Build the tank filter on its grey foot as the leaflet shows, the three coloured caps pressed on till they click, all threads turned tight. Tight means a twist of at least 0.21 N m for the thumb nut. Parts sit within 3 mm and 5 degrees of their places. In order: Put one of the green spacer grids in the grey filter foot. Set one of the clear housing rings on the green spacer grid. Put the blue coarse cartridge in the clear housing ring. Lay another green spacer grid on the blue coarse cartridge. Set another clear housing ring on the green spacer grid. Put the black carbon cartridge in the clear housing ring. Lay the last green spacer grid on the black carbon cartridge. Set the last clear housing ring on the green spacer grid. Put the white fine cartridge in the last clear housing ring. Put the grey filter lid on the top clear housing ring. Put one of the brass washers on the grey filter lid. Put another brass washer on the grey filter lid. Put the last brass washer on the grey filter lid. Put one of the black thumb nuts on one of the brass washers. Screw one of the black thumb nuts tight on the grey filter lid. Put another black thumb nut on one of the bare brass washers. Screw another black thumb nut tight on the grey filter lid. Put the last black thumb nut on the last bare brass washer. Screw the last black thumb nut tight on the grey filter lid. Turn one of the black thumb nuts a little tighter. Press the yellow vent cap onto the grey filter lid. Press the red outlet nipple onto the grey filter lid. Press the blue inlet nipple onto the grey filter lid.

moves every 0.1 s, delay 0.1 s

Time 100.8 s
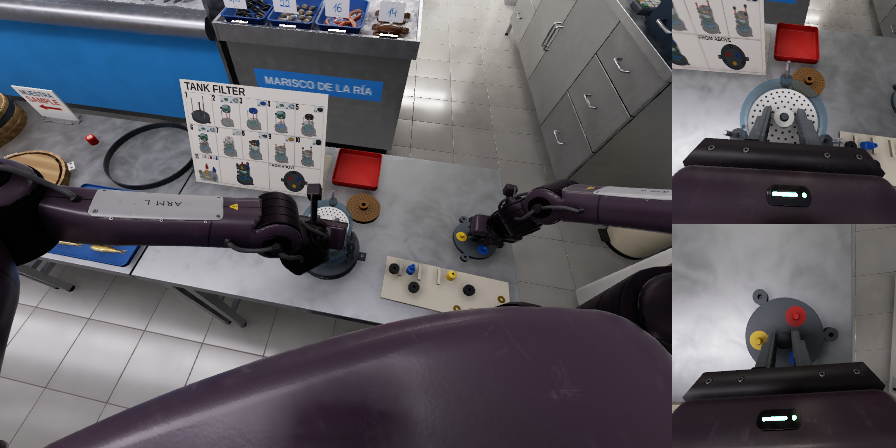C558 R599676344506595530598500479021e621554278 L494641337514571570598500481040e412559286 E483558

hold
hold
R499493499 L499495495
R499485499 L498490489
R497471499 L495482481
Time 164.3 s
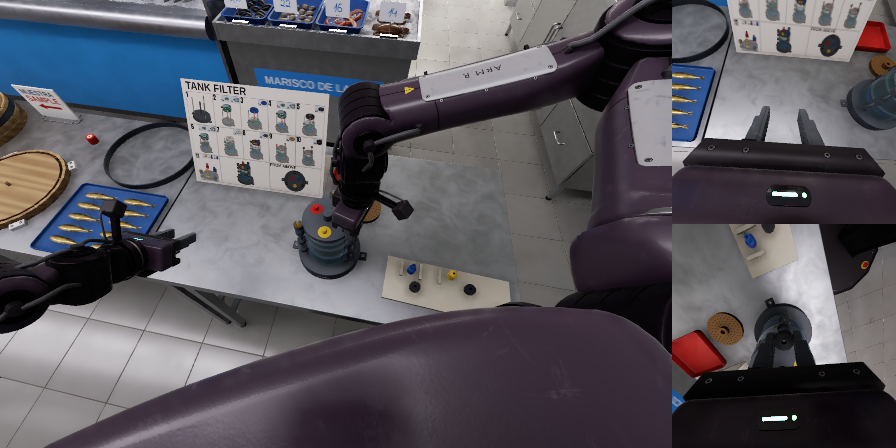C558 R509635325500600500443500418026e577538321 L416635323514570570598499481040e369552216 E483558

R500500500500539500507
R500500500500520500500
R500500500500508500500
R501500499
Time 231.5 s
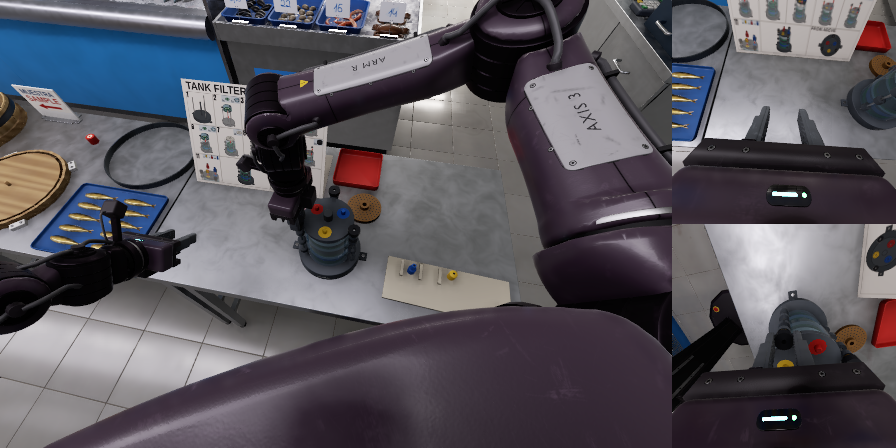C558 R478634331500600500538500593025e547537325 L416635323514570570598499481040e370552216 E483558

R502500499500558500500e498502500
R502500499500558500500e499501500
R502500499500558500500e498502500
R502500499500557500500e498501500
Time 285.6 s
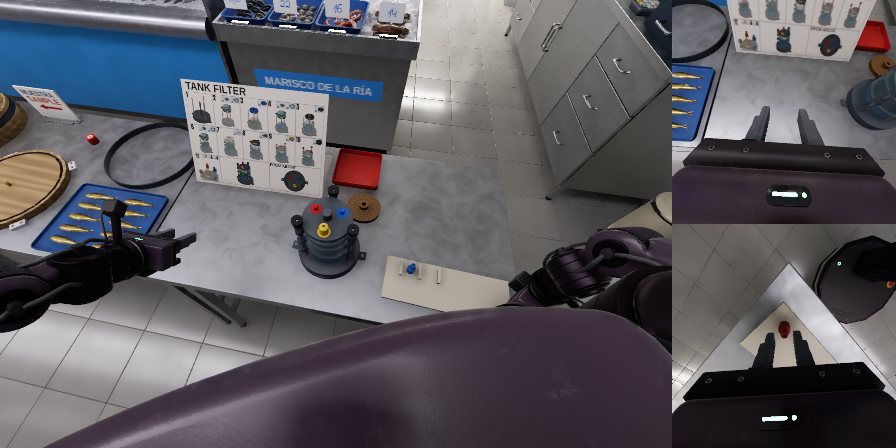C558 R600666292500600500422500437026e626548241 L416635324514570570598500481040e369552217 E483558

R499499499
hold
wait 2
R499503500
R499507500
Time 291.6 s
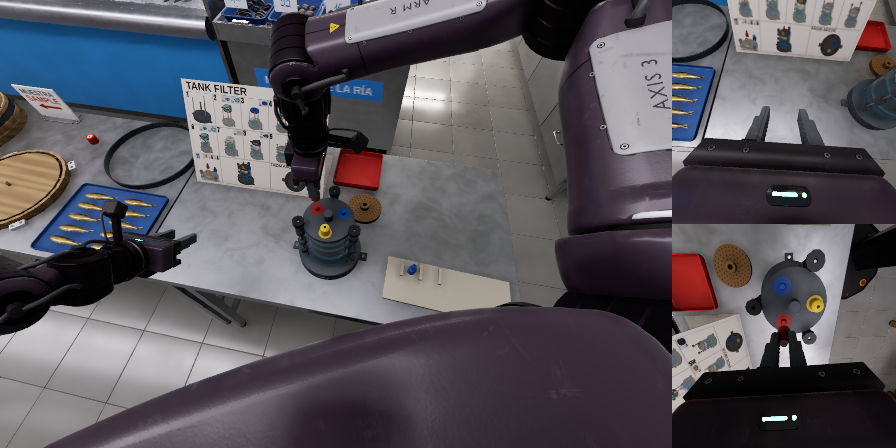C558 R488621342500600500486500401012e555524322 L416635323514571570598499481040e370553216 E483558

hold
hold
hold
hold
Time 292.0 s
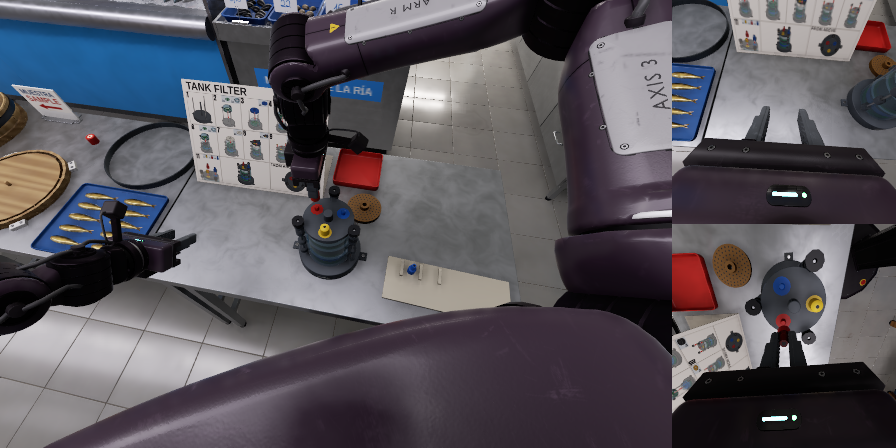C558 R488620342500600500486500401012e555524322 L416635323514570570598499481040e370553216 E483558

hold
hold
hold
R503499499
hold
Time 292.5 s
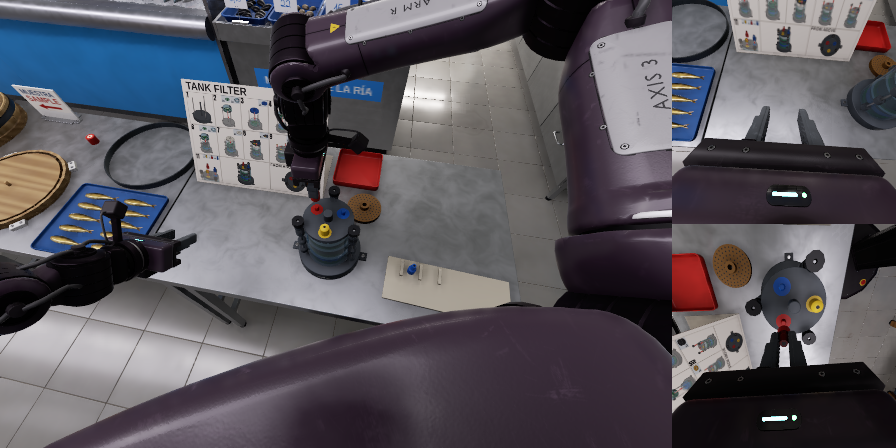C558 R488620342500600500486500401012e555524322 L416635323514570570598499481040e370553216 E483558

hold
hold
R502504499
R502510499
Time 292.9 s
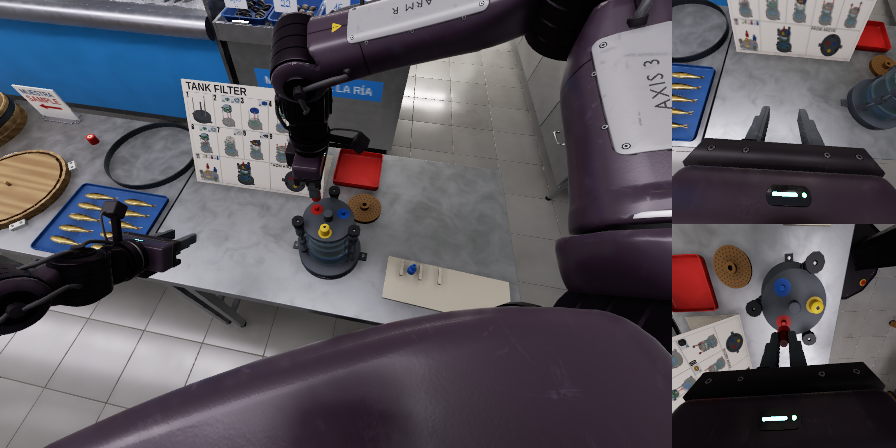C558 R488621342500600500486500401012e556524322 L416635323514570570598499481040e370553216 E483558

R502517499
R501520499
R501516499
R502511499
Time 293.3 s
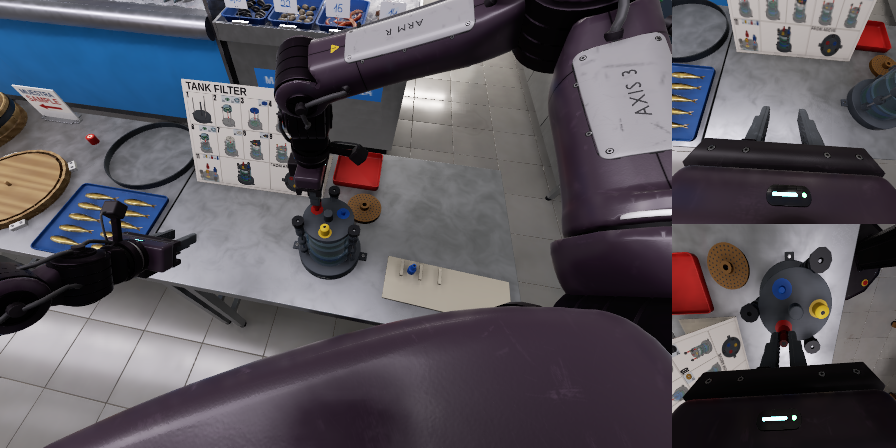C558 R489628342500600500486500401012e555528323 L416635323514570570598499481040e370553216 E483558

R502508499
R502507499
R502507499e494501500
R502508499e494501500
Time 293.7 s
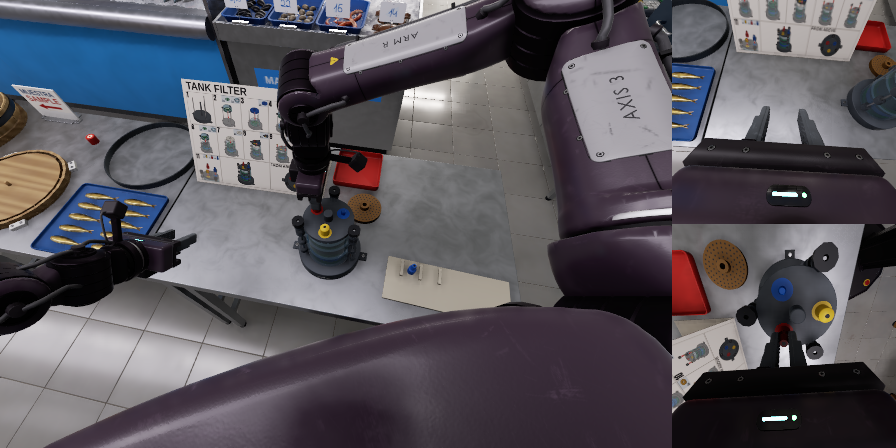C558 R488631342500600500486500401012e554531324 L416635323514570570598499481040e370553216 E483558

R502511499e496507502
R502513499
R503513499
hold
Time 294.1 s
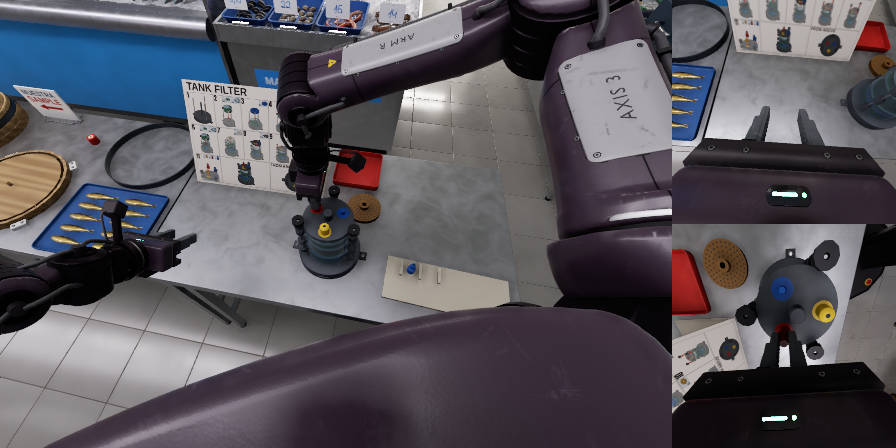C558 R488632343500600500486500401012e553530325 L416635324514570570598499481040e370553217 E483558

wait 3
R503509499
R503504499
R503500499
R503497499
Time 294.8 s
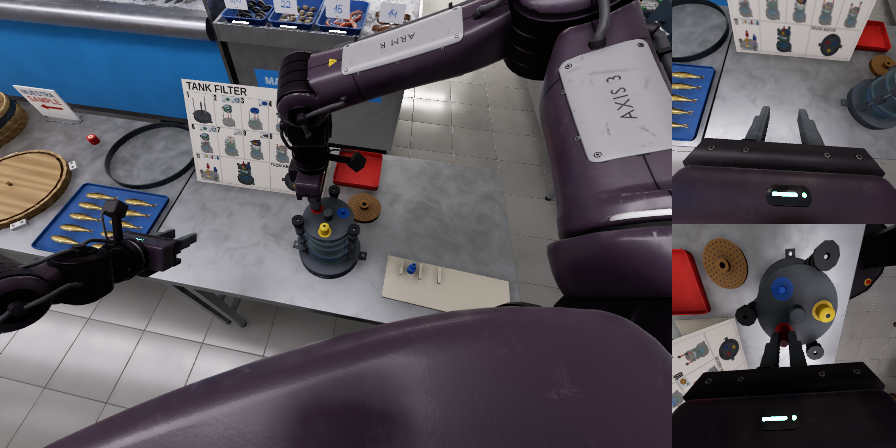C558 R488632343500600500486500401012e553530325 L416635324514570570598499481040e370553217 E483558

R503496499
hold
hold
hold
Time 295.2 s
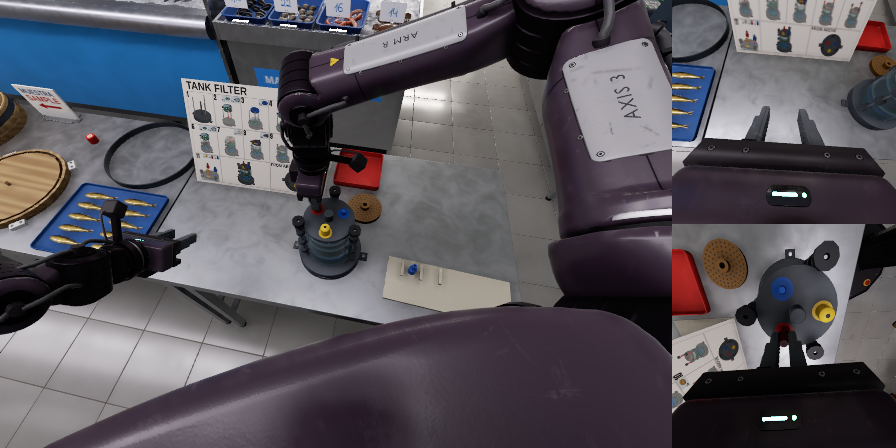C558 R489632342500600500487500401012e555530323 L417635323514570570598499481040e370552216 E483558

hold
R502497499500500500510
R501499499500500500511
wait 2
R501500499
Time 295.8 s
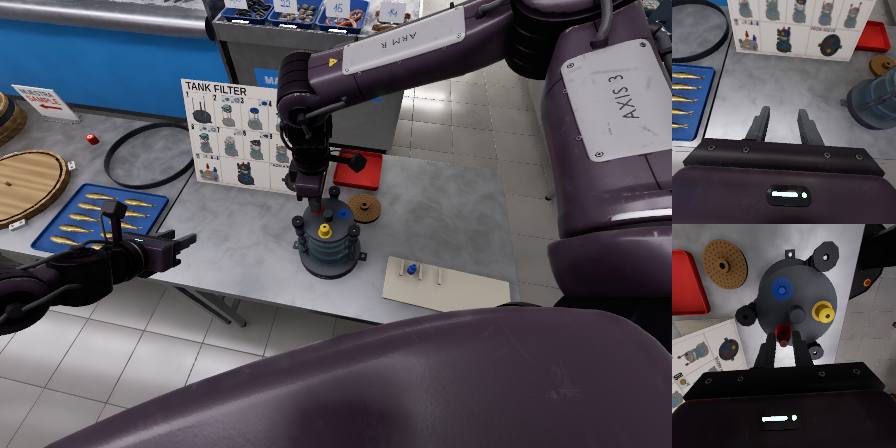C558 R488632342500600500487500401024e554530324 L416635323514570570598499481040e370553216 E483558

hold
hold
hold
hold
R502493499
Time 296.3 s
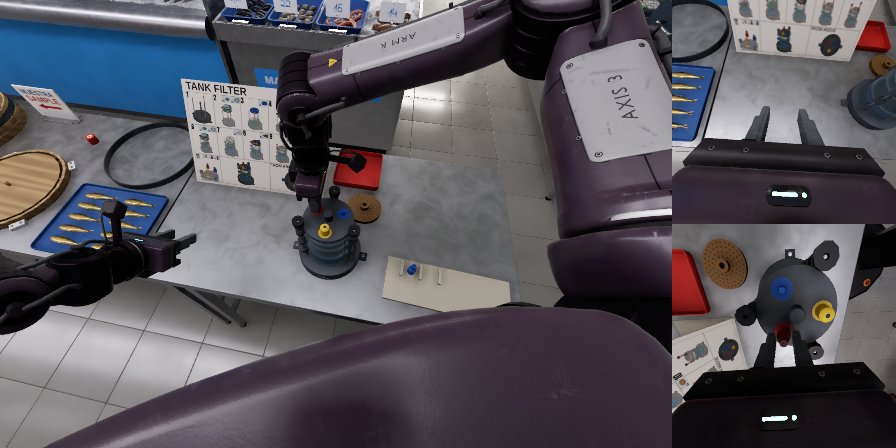C558 R488632342500600500487500401024e554530324 L416635323514570570598499481040e370553216 E483558

R503485499500500500503
R507474497
R516469494500502500500
R531481488500506500500e530489493
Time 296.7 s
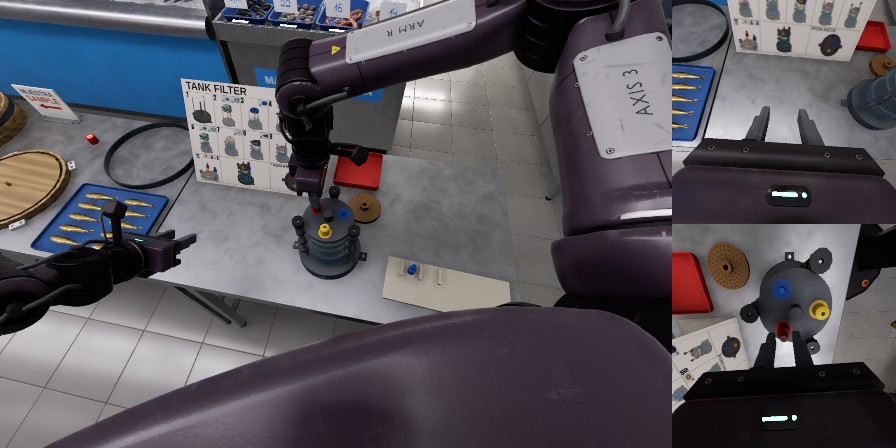C558 R489626341500600500487500401024e556527323 L416635323514570570598499481040e370552216 E483558

R545499483500509500500e540497492
R552511482500510500500
R552516482500510500500
R550518481500510500500
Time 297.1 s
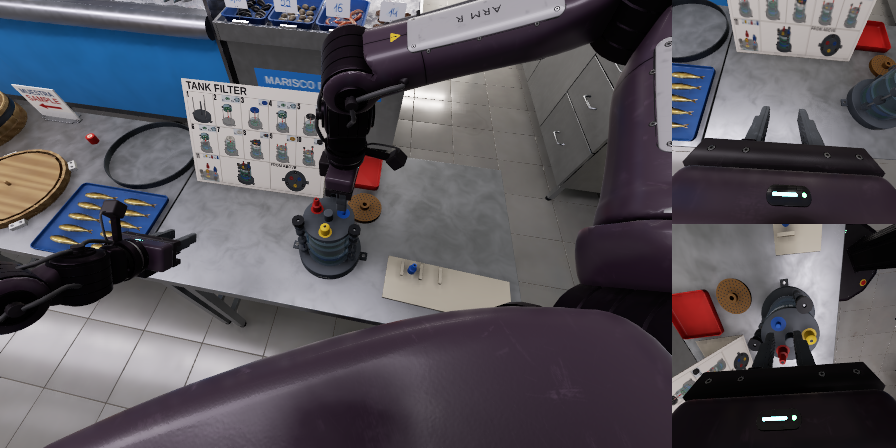C558 R506623335500600500475500403027e574525319 L416635323514570570598499481040e370552216 E483558

R549518481499510500500
R549519481499510500500e541513480
R548522482500510499500e539516478
R544527483500510499500e536527478
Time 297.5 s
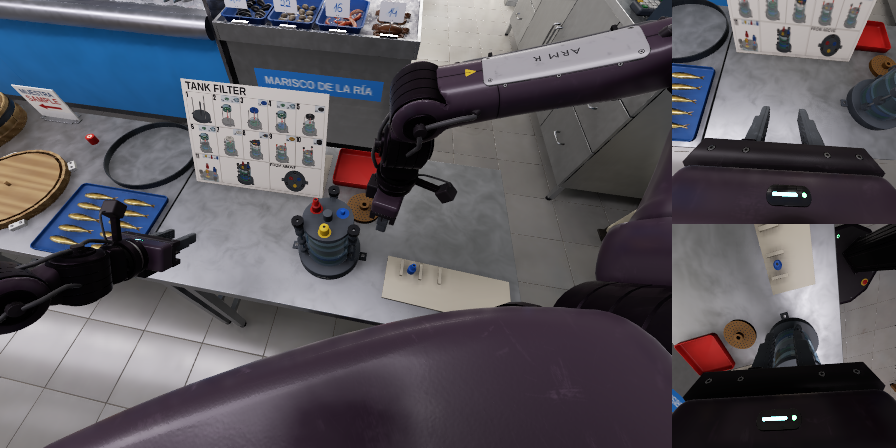C558 R528631327499600500460499408027e594532311 L416635323514570570598499481040e370552216 E483558

R540534485500510500500e533533477
R533541488500507500500e524535481
R526546491e516533487
R516545494e505525495
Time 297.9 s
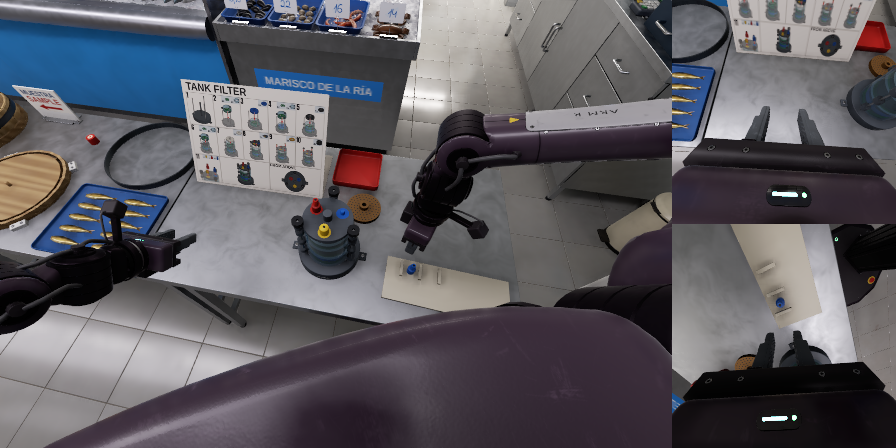C558 R545646321500600500448499415027e608545301 L416635323514570570598500481040e369553216 E483558

R508541496
R503530497
R501517498
R501507499
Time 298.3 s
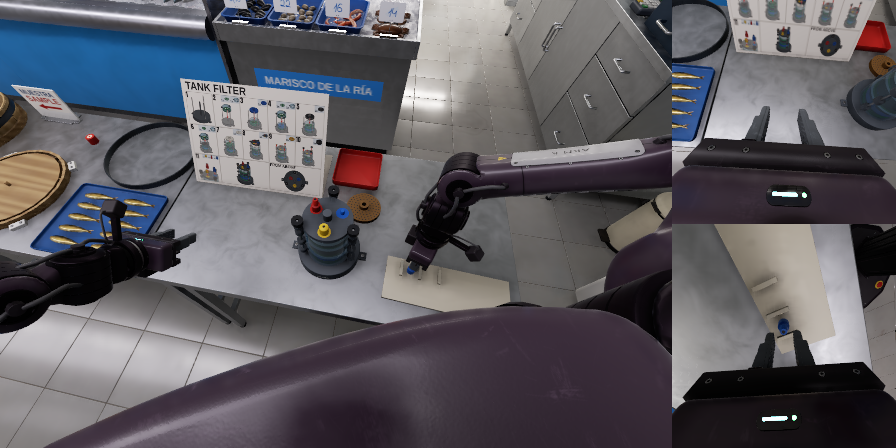C558 R550664320500600499448500415027e609553301 L416635323514571570598499481040e369552216 E483558

hold
hold
hold
hold
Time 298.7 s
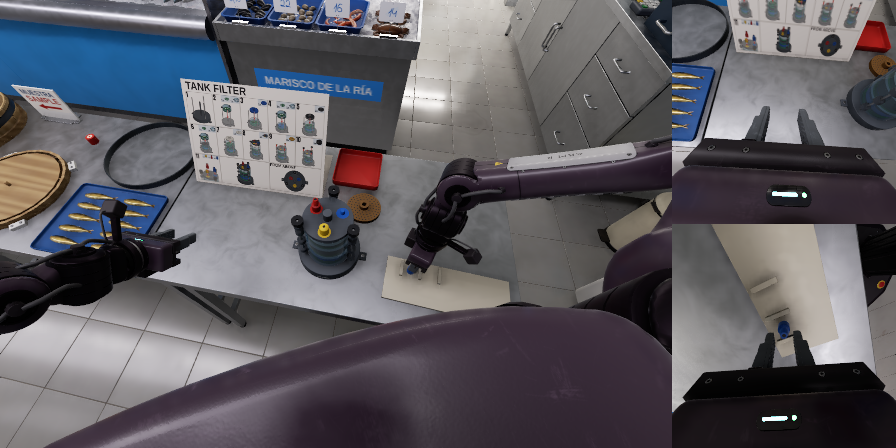C558 R550666320500600500448500415027e608554301 L416635323514570570598499481040e369552216 E483558

hold
R499500499
R498500499
hold
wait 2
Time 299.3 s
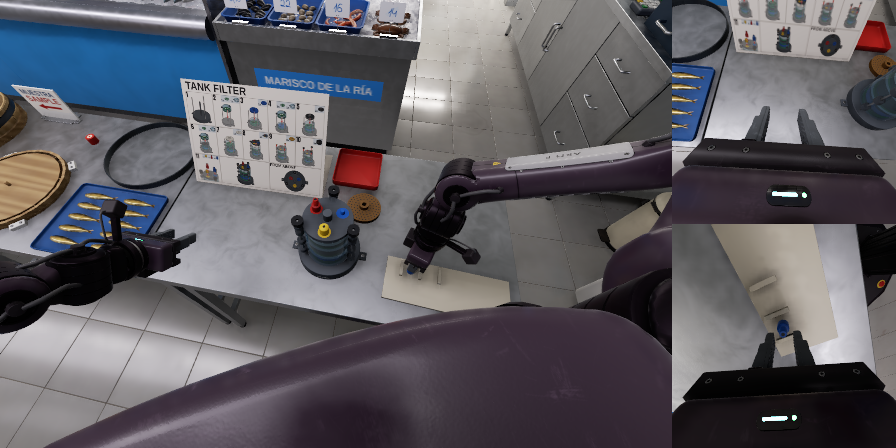C558 R549666320500600500448500415027e608554302 L416635323514570570598499481040e369552216 E483558

R501502499
R501506499
R500511499
R500513500e496509503
R501511500e498509501
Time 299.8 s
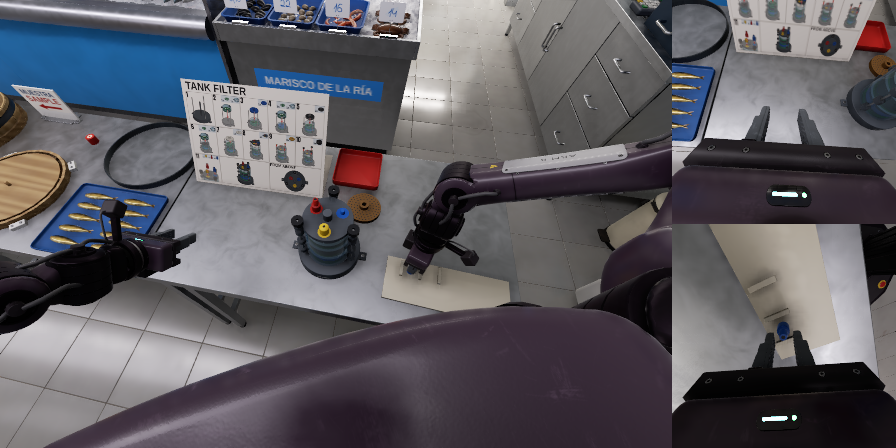C558 R549669320500600500448500415027e607555303 L416635323514570570598499481040e369552216 E483558

R500507499e499506501
R500503499e497503502
hold
R500499499
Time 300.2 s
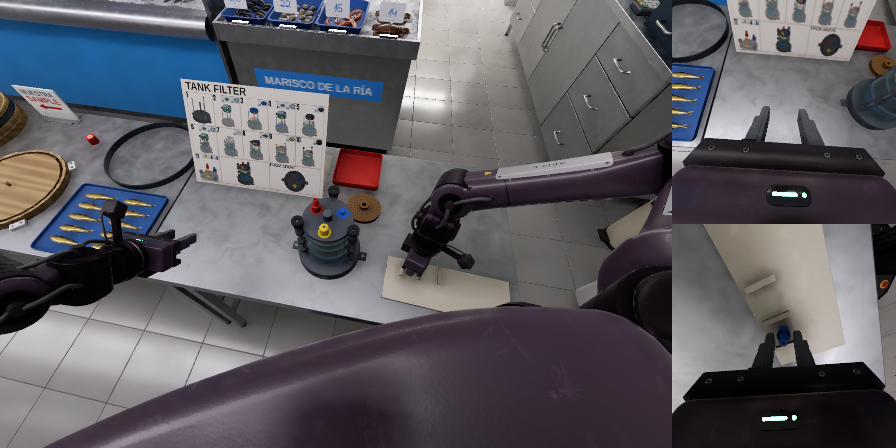C558 R549673320500600500448500415027e607558303 L416635323514571570598499481040e369553216 E483558

hold
R500499499500501500481
hold
hold
hold
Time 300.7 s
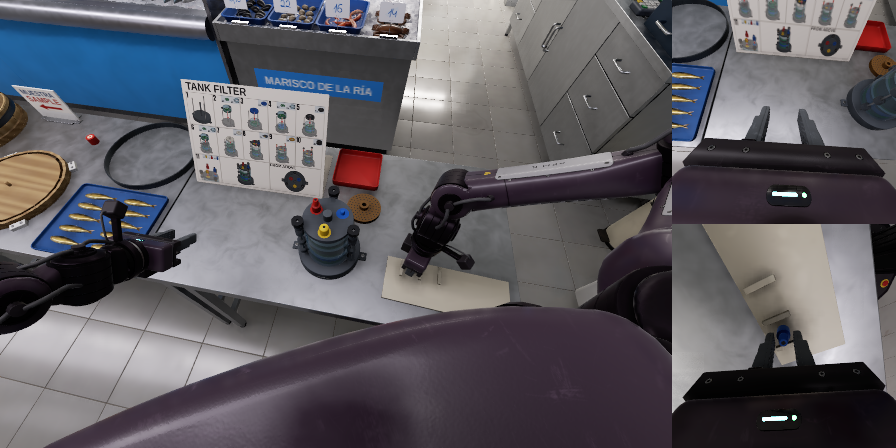C558 R549673320500600500447500415021e607558303 L416635323514570570598499481040e369553216 E483558

hold
hold
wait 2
R501494499
R500487499
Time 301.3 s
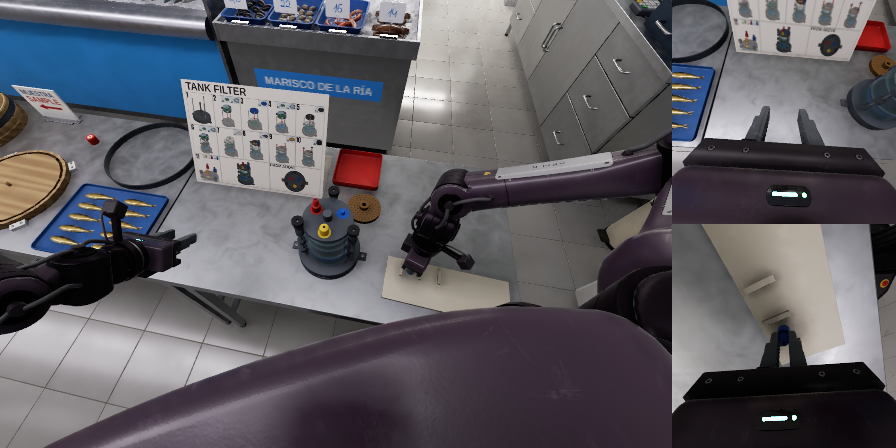C558 R549672320500600499447500415012e607558303 L416635323514570570598499481040e369553216 E483558

R500476499
R499466500
R494458502
R489454504500499500500
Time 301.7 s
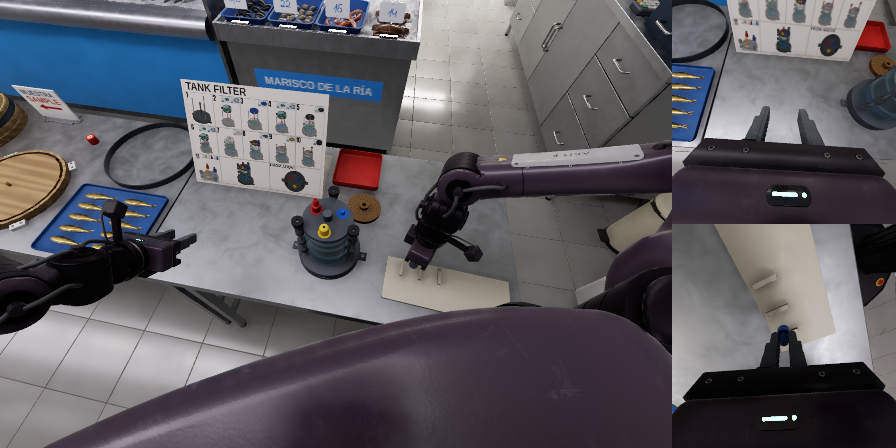C558 R549660320500600500447500415012e610555300 L416635323514570570598499481040e369553216 E483558

R481454507500495499500
R474458510500492499500e482484521 Le499500502
R467465513500490500500e472481527
R462470515500489500500e467478529
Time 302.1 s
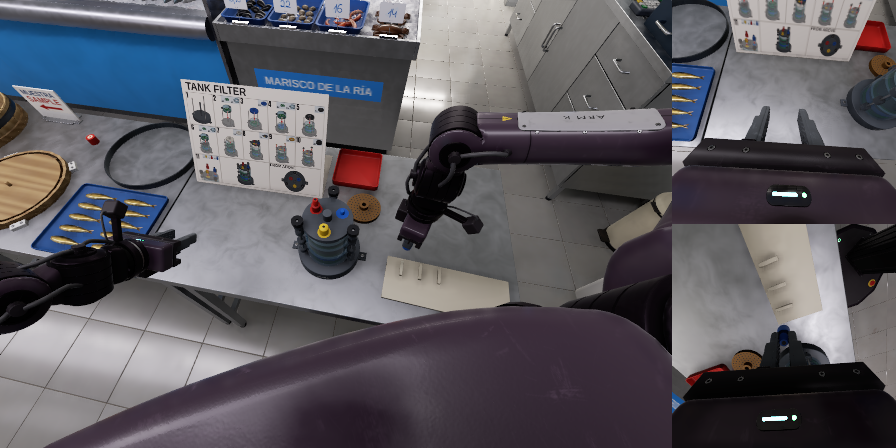C558 R539641324500600500454500411012e607549303 L416635323514570570598500481040e369553217 E483558

R459473516500488500500e460474529
R458475516500488500500e457467525
R459477516500489500500e457468520
R460477516500490500500e458477516
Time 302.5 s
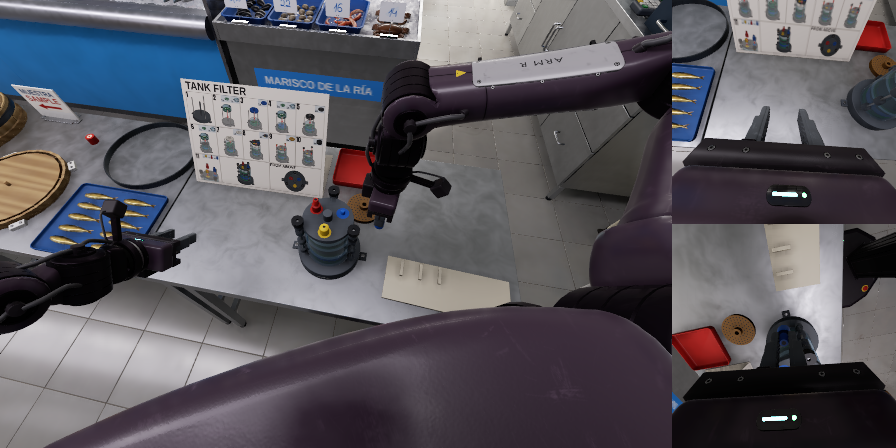C558 R521630331500600500471500404012e591537314 L416635323514571570598499481040e370552216 E483558

R463479514500490500500
R469482512500492501500e467486508
R479488509500494501500e475487504
R488493505e485489501
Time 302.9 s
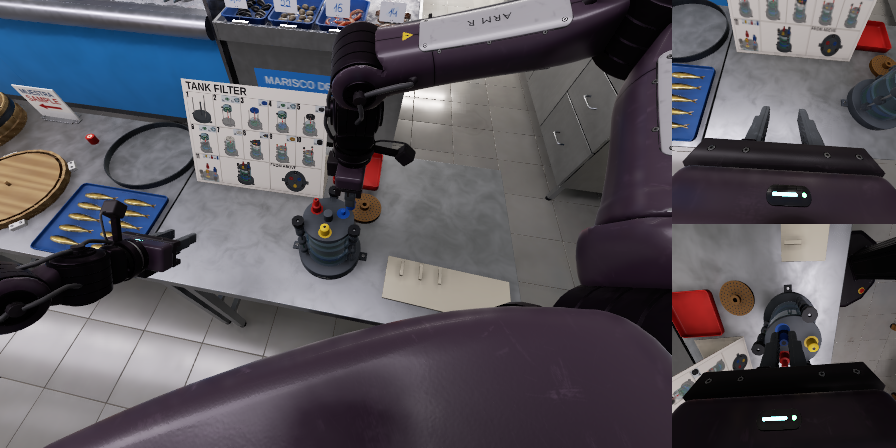C558 R506621338500600500484500401012e575528320 L416635323514570570598499481040e370553216 E483558

R495496501501498501500
hold
R502499499500500500500
hold
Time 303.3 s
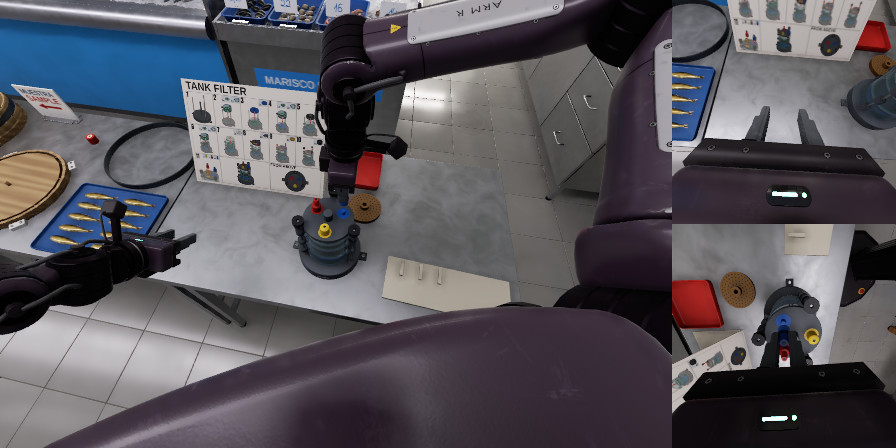C558 R504620339500600500487500401012e571525320 L416635323514570570598499481040e370552216 E483558

hold
hold
hold
R502500499
R503500500
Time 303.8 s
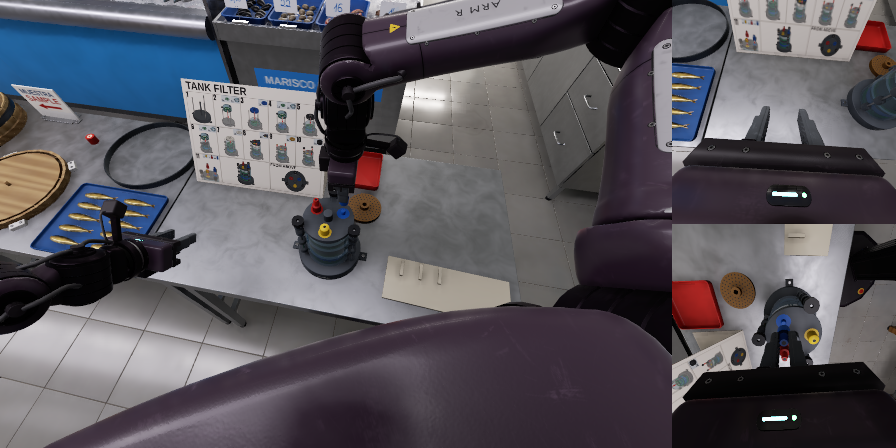C558 R504620339500600500487500401012e571525320 L416635323514570570598499481040e370552216 E483558

hold
hold
hold
hold
hold
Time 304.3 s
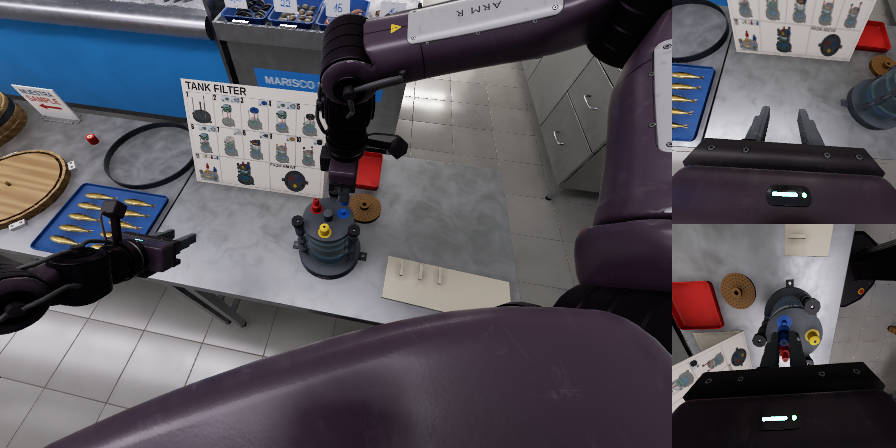C558 R504620339500600500487500401012e571525320 L416635323514570570598499481040e370552216 E483558

hold
R501504498
R500510498
R500516499
R500519499
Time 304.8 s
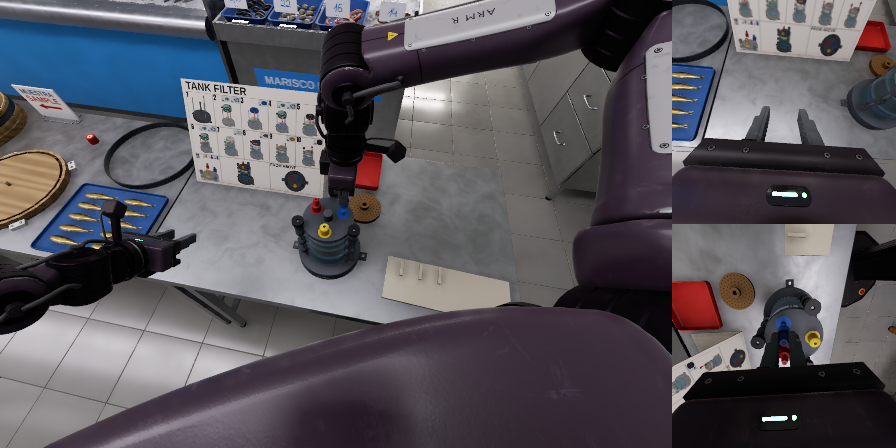C558 R504623339500600500487500401012e571527320 L416635323514570570598499481040e370552216 E483558

R501516499
R501511499
R501508499
R502508499
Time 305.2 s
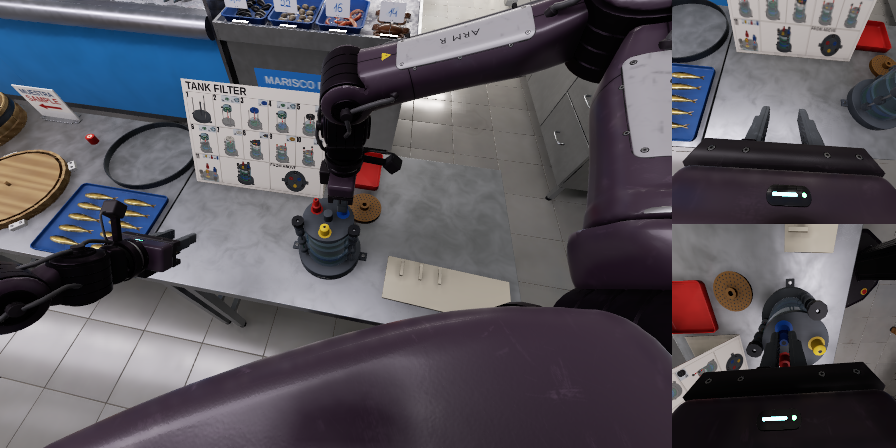C558 R503630339500600500487500401012e569530322 L416635323514570570598499481040e370552216 E483558

R502507499
R501508499
R501511499
R502513499
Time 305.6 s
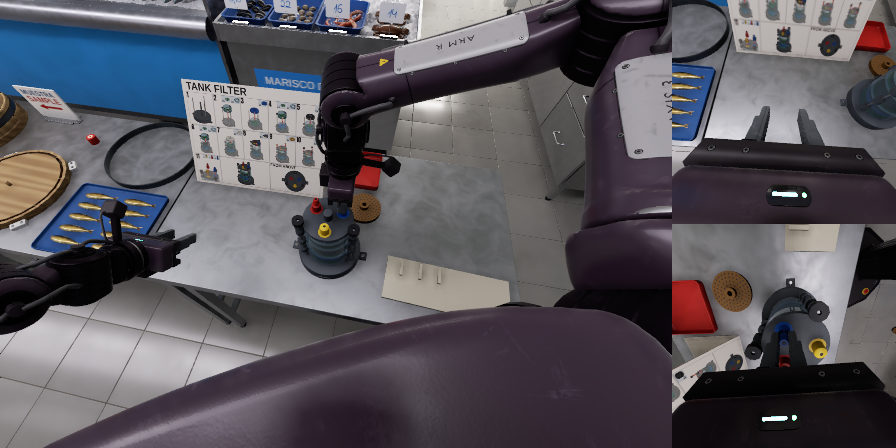C558 R503632340500600501486501401012e569532323 L416635323514570570598499481040e370553217 E483558

hold
hold
R502512498
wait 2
R502508498
R502504498
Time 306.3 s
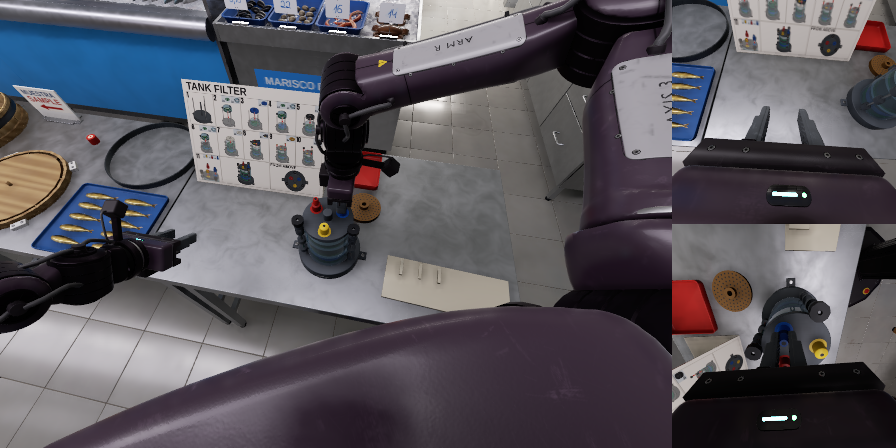C558 R503632340500600501486501401012e568532324 L416635324514570570598499481040e369553218 E483558

R502500498
R502496498
hold
hold
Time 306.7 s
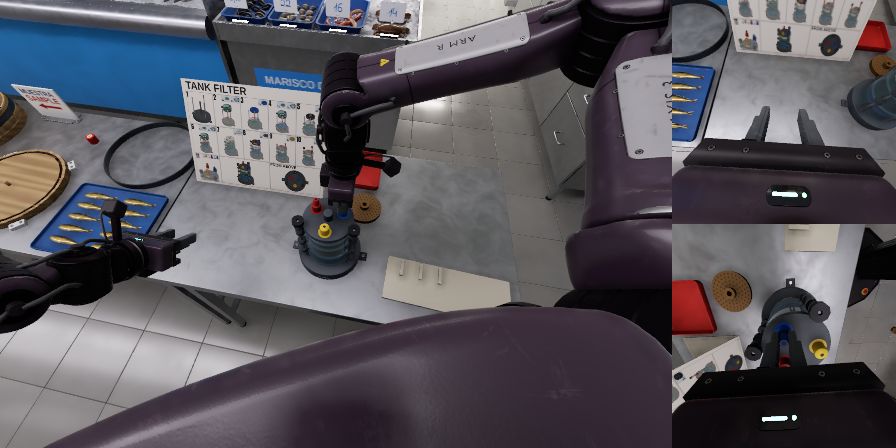C558 R503631339500600500487500401012e569532322 L416635323514571569598499481040e370552216 E483558

hold
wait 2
R501497498500500500510
R501499499500500500511
hold
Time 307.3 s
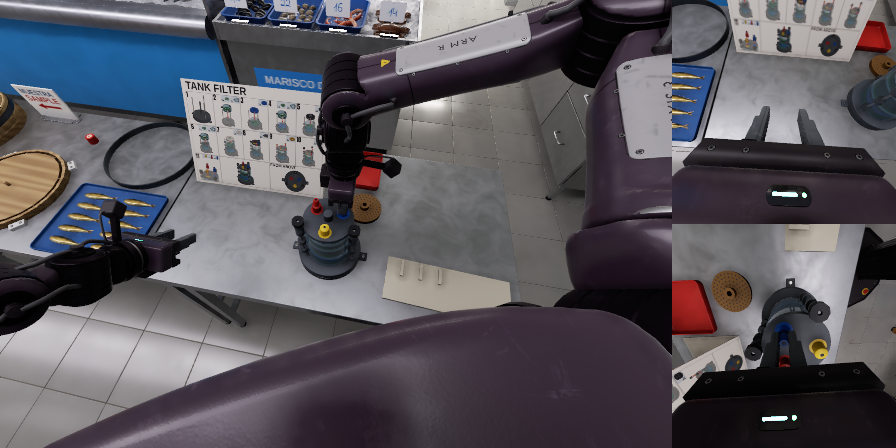C558 R503632338500600500487500401012e570532322 L416635323514570570598499481040e370552215 E483558

hold
hold
hold
R502501499
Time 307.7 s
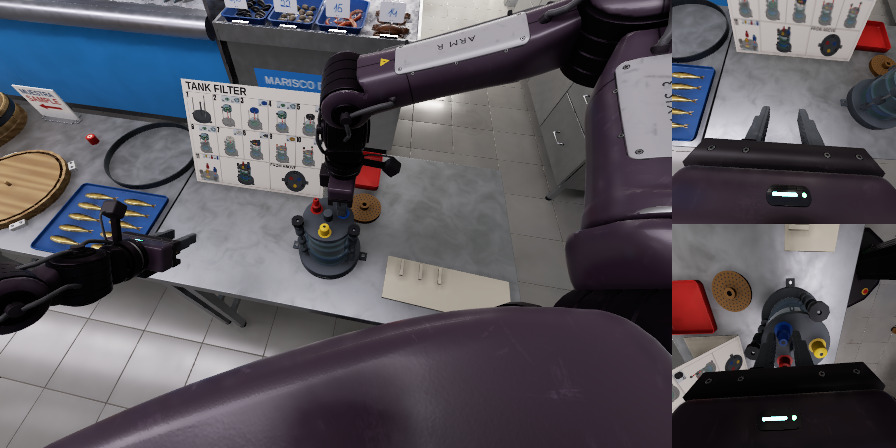C558 R503631339500600500487500401023e569532322 L416635323514570570598499481040e370552216 E483558

Re497497500
hold
hold
hold
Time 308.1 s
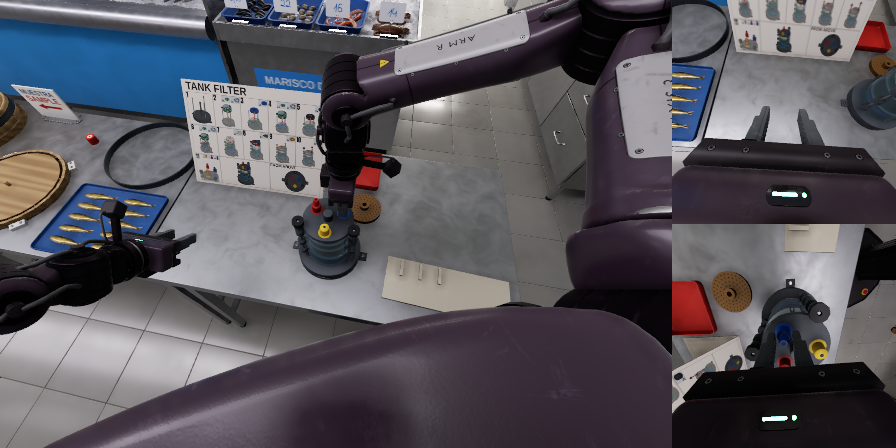C558 R503632339500600500487500401023e569531322 L416635323514570570598499481040e370552216 E483558

hold
R501494499
R502486499
R504476498
R510470495
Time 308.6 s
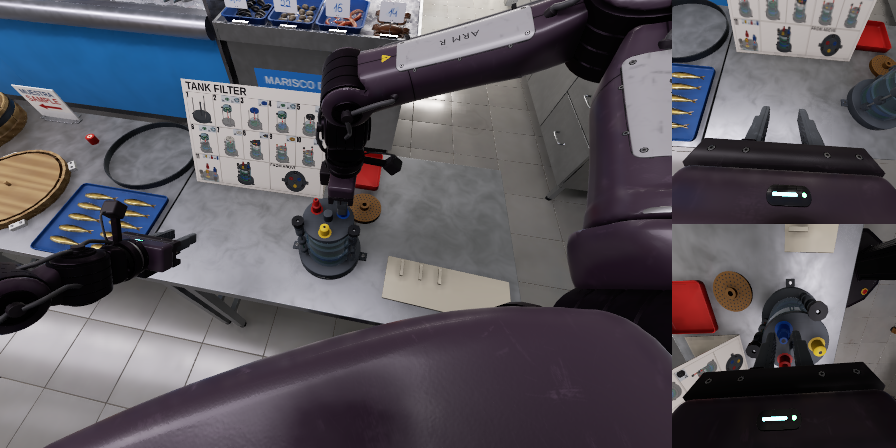C558 R504629339500600500487500401023e570530321 L416635323514570570598499481040e370552216 E483558

R527478490
R543491484
R551497482e547501479
R552499482
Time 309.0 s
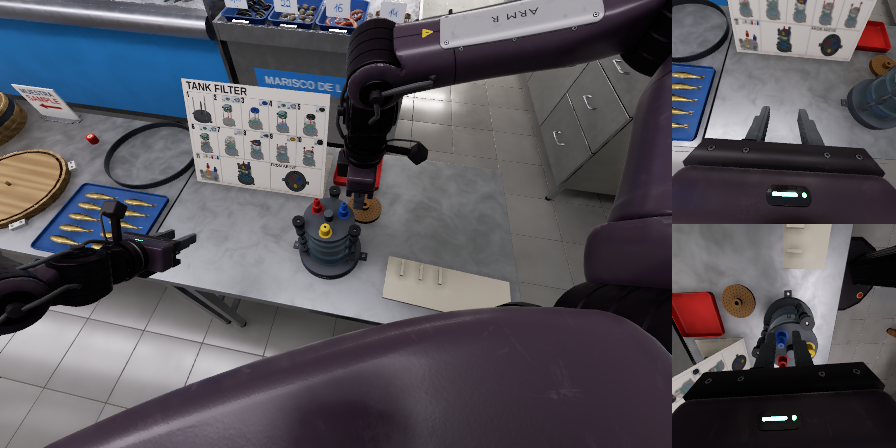C558 R514620335500600500487500401023e583527316 L416635323514570570598499481040e370552216 E483558

R551499482
R549499482
R545499483
R538499485
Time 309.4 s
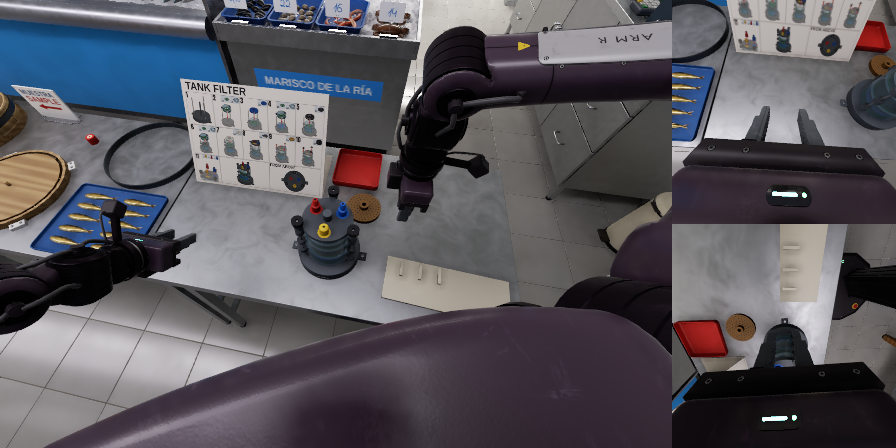C558 R536620327499600500487500401023e603531303 L416635323514570570598499481040e369552216 E483558

R527499489
R516499493
R507499497
hold
